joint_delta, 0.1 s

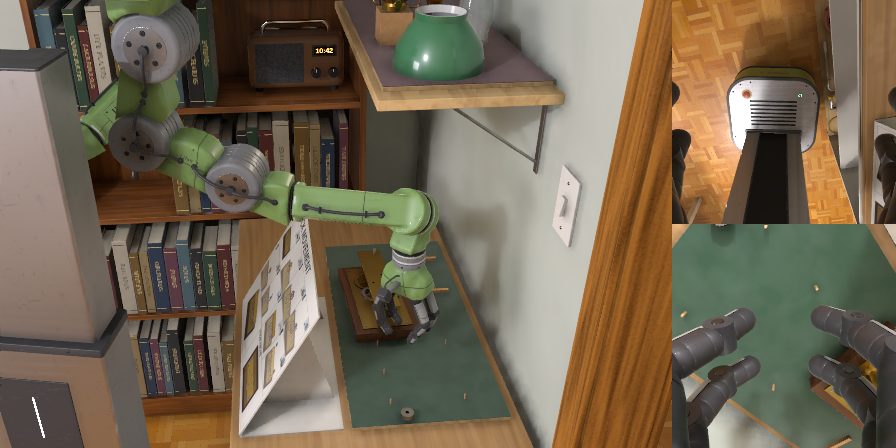R joints 91 -14 66 35 147 106 -6, 80 -618 140, 1 0 -100, 48 88 1, 34, tips 18 -25 146, 18 25 147, -18 25 146, -18 -25 147. L joints -32 10 27 81 107 163 -131, 457 -44 258, 0 0 -100, 0 -100 0, 126, tips 18 74 147, 18 -74 147, -18 -74 147, -18 74 147. Torso joints 847. Base. Camera -1007 -614 983, 86 10 -50, 11 -99 0

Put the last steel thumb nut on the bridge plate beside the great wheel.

R535499516473507480230499t500501500i500499500m500500500r500500500 L500500499500500500500500 B500500500
